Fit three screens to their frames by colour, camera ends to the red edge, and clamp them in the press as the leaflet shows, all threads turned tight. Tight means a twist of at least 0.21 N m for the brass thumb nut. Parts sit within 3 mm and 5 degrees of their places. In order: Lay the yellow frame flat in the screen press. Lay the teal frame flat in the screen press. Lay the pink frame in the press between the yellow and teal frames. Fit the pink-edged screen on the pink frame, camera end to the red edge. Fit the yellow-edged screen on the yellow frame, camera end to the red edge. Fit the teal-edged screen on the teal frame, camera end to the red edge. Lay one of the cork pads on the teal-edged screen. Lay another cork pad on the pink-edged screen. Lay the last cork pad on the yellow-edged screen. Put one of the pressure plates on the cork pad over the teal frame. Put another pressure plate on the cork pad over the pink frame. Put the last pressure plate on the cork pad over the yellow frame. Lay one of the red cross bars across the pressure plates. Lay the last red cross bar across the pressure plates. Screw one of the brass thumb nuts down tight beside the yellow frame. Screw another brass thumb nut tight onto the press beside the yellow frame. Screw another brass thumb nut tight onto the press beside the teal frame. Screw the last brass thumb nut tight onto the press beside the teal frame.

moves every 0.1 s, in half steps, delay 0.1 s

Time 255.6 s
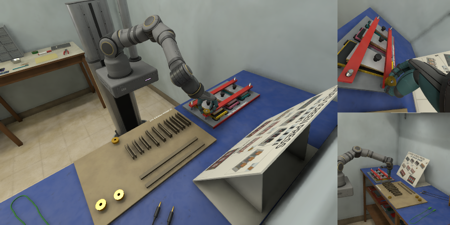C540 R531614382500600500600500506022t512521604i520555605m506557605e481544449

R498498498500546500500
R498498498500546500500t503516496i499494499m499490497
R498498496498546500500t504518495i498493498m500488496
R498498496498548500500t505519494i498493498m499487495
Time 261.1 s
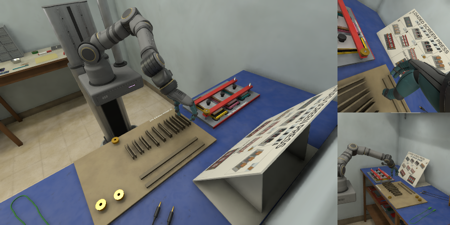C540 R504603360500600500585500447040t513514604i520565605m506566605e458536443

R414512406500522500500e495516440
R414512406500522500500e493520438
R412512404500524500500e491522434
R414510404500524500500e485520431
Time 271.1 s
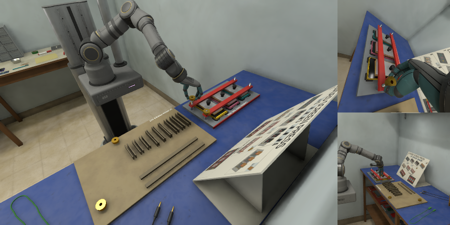C540 R518609400500600500600500494022t513521604i520555605m505556605e456532461

R500512498
R498512500
R498512500
R498514500
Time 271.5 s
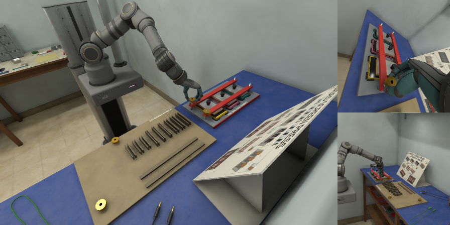C540 R518611401500600500600500494022t513521604i520555605m505556605e456532461

R498512498
hold
R498502498
hold
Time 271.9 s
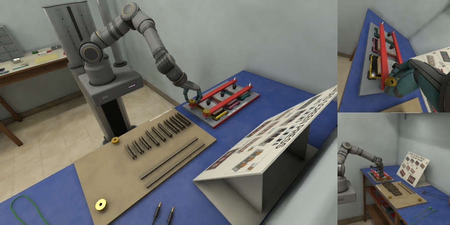C540 R518613401500600500600500494022t512521604i520555605m505556605e457533461

R500498498
hold
Rt499507499m500496499
Rt500502500i500499500m500499500
R498500498t500499500i500501500m500501500
Ri500502500m500502500e502506504
Rt500499500i500503500m500502500
Rt500498500i500503500m500503500
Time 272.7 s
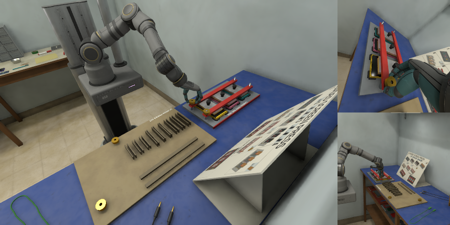C540 R518613400500600500600500494026t512519605i520557605m505558605e457534461

Rt500496500i500506500m500505500
hold
Rt500499500
hold
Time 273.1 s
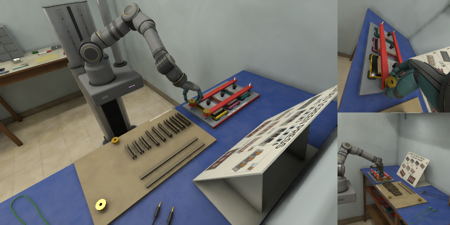C540 R518613400500600500600500494034t512516605i520562605m505562605e457534461

R498498496
R497498488500498500500
R499498484500496500500
R516500491500494500500
R531500511
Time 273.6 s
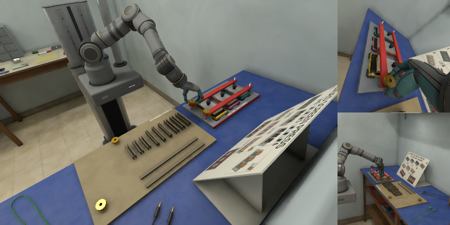C540 R518613399500600500600500496034t512516605i520562605m505563605e458535459

R518500547500496498500
R493498568500496498500
R457500534500494498500t504508500e483476529
R440500467500494500500e497490486
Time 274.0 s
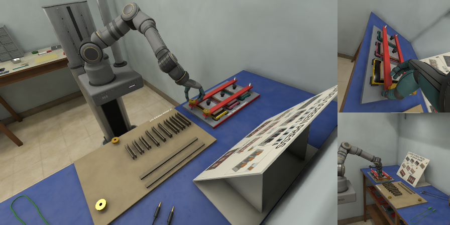C540 R518613407500600499600500499035t512515605i520563605m505563605e455532464

R464500410t501501500e517516443
R510500403502496500500e527534427
R546502456500498502500m499491499
R559500529500496500500i499493499m500497499
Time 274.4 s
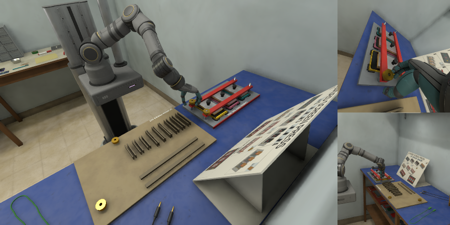C540 R517613394500600500600500502035t513516605i520564605m505563606e459536455

R532500589500496500500i500498500
R486498593500494500500
R450498540t508507500m500501500e480472535
R438498467500496500500t506508500e495488486
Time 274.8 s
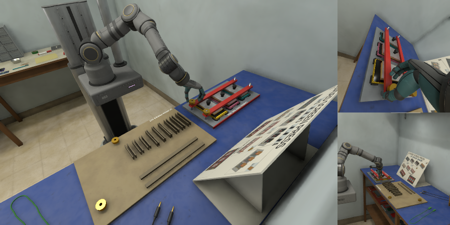C540 R518613407500600500600500505036t512514605i520562605m505562605e456533463

R468500409500496500500t502503500e517518441
R514500405500494500500t500501500e525534425
R548502458t499499500m499492499e520534459
R557500531500496500500i498494499e506516510
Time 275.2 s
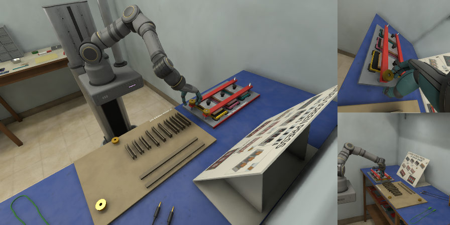C540 R517614394500600500600500508034t513517605i521564606m505564605e459537453

R526498591i499499500m500499500e489488559
R480498591500496498500
R446498536502494498500t509507500
R440498463t507509500
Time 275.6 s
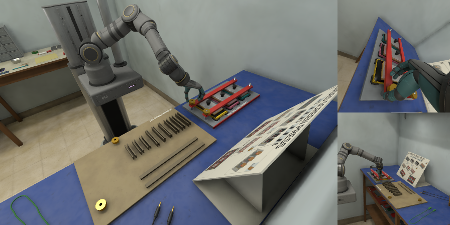C540 R518614407501600500599500511036t511514605i520563606m505562605e456533462

R474500407500496502500t502503500
R520502407500496502500e527540427
R548502462500496502500t499499500m499492499e520538465
R556500538500496500500i499494499
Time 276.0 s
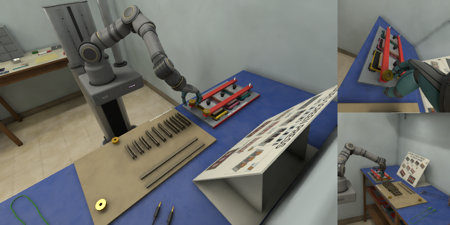C540 R518614394500600500599500514034t513517605i520564606m505563605e459537452

R522498591500496498500i500498500m500499500
R476498591500496498500
R443498535502494498500t508507500m500501500
R442500459t507509500e499492478
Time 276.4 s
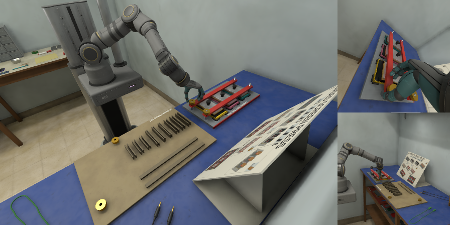C540 R517614407501600500599500517036t511514604i520562606m505562605e457533460

R480500405500496502500t502503500e519526435
R526500407500496502500e525544427
R551502466500496502500t499499500m499492499e518536463
R552500540500496500500i499495499m500497500
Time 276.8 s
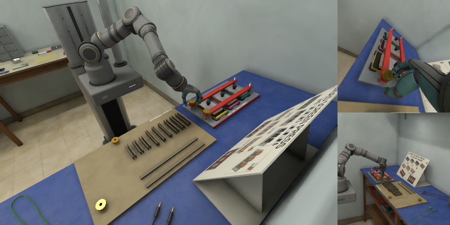C540 R518614394499600500598501519034t513517604i520563606m505563605e460538450

R516498593500496498500m500499500
R470498589500496498500
R443498531502494498500t508507500
R444500454t506509500e499496476
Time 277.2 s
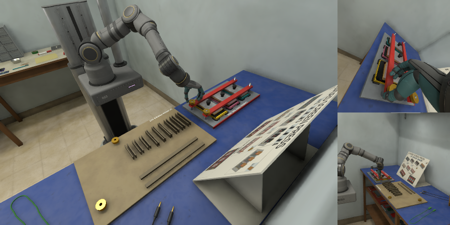C540 R517614407501600500597500522036t511514604i520562605m505562605e457533459

R484500405500496502500t502503500e517528433
R530500411500496502500t500501500e523546427
R553502470498496502500t499499500e516534465
R550500542500496500500e505510520
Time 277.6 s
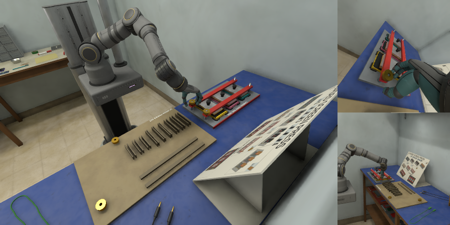C540 R519614394500600500597500525034t513517604i520563605m506563605e460539449

R510500594500494498500e489478565
R464498588
R441498527502494500500t509507501
R448498452500496500500t507509500
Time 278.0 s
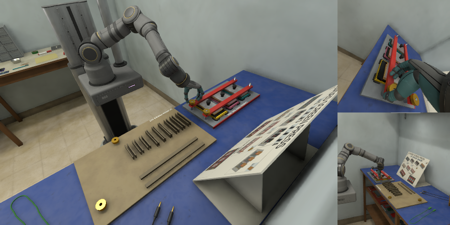C540 R517614407501600500596500528036t511514605i520562605m505563605e457534458

R490500402500496502500t502503500
R534500412500496500500
R555502474500496502500t499499500i499498500e517540467
R548502548500496500500i498494500
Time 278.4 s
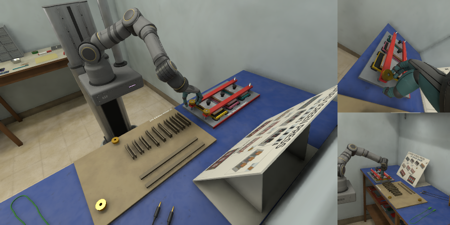C540 R519614394500600500595500531034t513517605i520564605m506563605e460539447

R506500594500496500500i500499500
R460498584500496498500
R439498523502494498500t509507500
R450498450t507509500
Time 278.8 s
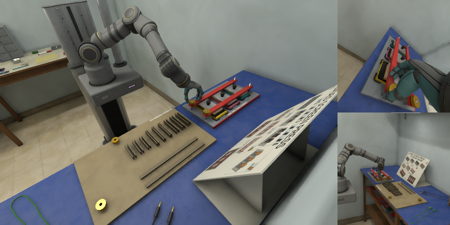C540 R516614407500600500594500534036t511514605i520562605m505563605e458534456

R496500404500496502500t502503500e517534429
R540500414500496502500e521550425
R555502476500496502500t499499500i499498500e515538469
R544500550500496500500i498494499e503506526
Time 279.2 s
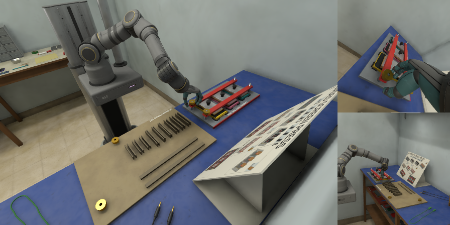C540 R519614394499600500593501536034t513517604i521564605m506563605e460540446

R498500594500496498500i499498500e489472571
R454498582500496498500
R439498519502494498500t509507501
R454498446t506508500i500501500
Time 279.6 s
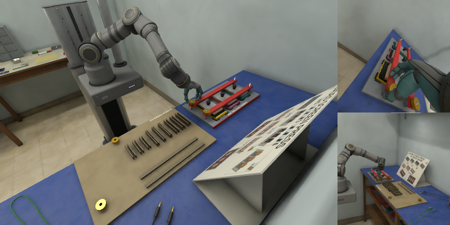C540 R516614407501600500592500539036t512514605i520562605m505563605e458535455

R502500404500496502500t502503500
R544500418500496502500t500501500
R555502480498496502500m499493499
R540500552500496500500i499495500e503504530
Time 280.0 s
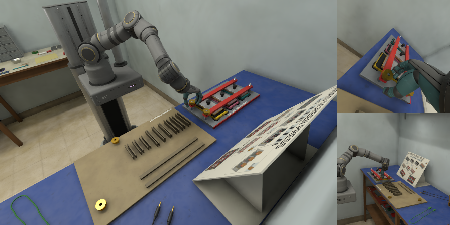C540 R520614394499600500591501542035t513516605i520564605m506563605e460541444

R494500594500496498500e491472574
R450498580500496498500e483458573
R439498517502494498500e489474523
R457498444500494500500t506508500m500501500
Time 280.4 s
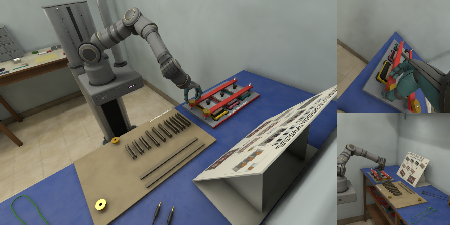C540 R515614407500600499590500544036t512514605i520562606m505562605e459535454

R508500404t502502500
R550500418500496502500t500501500
R557500483500496500500t499500500m499493499
R540500550i499495499m500498499
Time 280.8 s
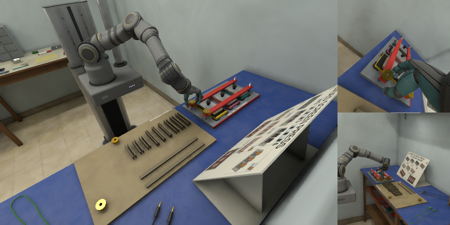C540 R520614394499600500588501547034t513516605i520563606m506563605e461542442

R501498560m500499500
R469498523
R466500498t508505500i500501500
R480498495500500500500t508505500
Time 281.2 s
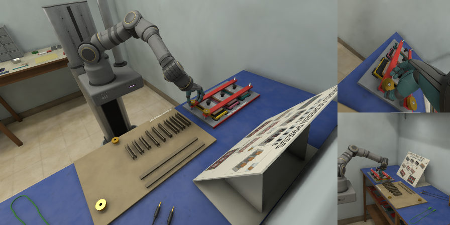C540 R518614401501600500588500548035t510514605i520562605m506563605e460538448

hold
Rt500501500
Rt499500500
R498498496
R502500490
R505500486
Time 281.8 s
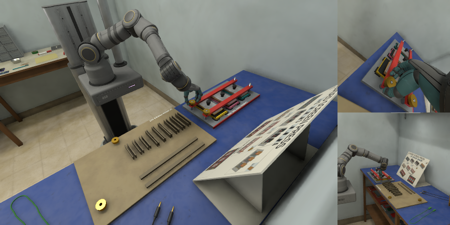C540 R518614400500600500588500548033t513517605i520563605m506562605e460538447

R516500501
R519500525e503506520
R492498550
R460498556
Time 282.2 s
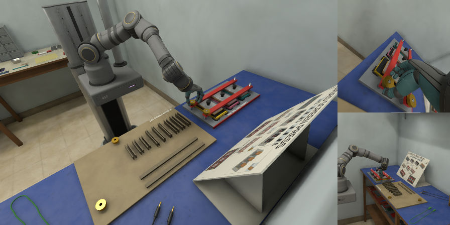C540 R520614401500600499588500548040t510511605i520563605m506562605e460539449

R450498506t504508500
R463500442
R510500405t500501500
R551500422
